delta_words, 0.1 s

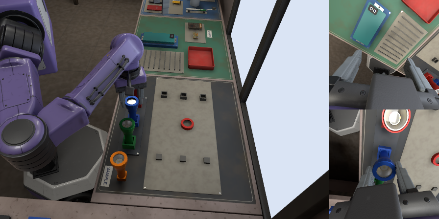R -84 600 557, 0 100 0, 95 -1 30, 47. L 5 492 1020, 0 100 0, 35 0 -94, 94. Base. Camera 722, 3 75 66, 100 -4 0

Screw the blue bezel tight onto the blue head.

R left 1 cw 34 close 6 L right 0 B500500500
